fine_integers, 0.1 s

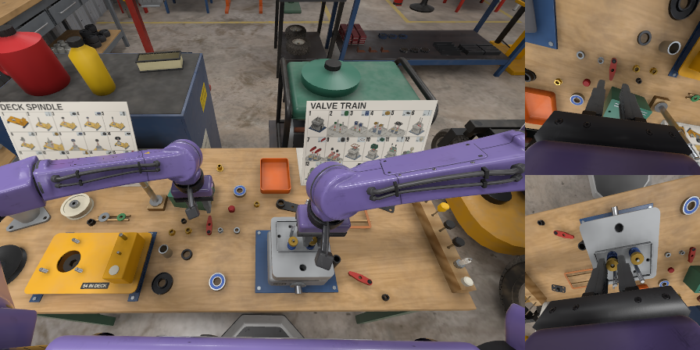R 325 -113 198, 0 0 -100, -2 100 0, 21. L 440 179 132, 0 0 -100, -7 100 0, 28. Base. Camera 124 1 715, 60 1 -80, 1 -100 0
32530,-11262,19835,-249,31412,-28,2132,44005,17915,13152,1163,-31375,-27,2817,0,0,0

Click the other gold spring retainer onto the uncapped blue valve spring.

32543,-11360,19324,-228,31402,-18,0,43999,17903,13156,1163,-31375,-28,2817,-1,-1,-1
